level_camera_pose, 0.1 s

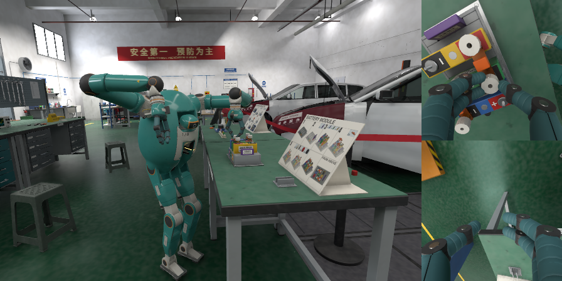R -200 173 920, 13 95 -29, 12 28 95, 31, tips 0 -25 146, 12 24 147, -12 24 147. L 138 229 1321, 0 100 0, -91 0 40, 17, tips 0 17 145, 12 -17 146, -12 -17 146. Base. Camera 378, 0 19 98, 100 3 0
R450543480513595471512528595031t500500500i500500500m500500500 L534557580500600500409500540017t500500500i500500500m500500500 B500500500

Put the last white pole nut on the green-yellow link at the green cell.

Rm500501500 L535558581500600500440500580002t500488496i500508497m500508497
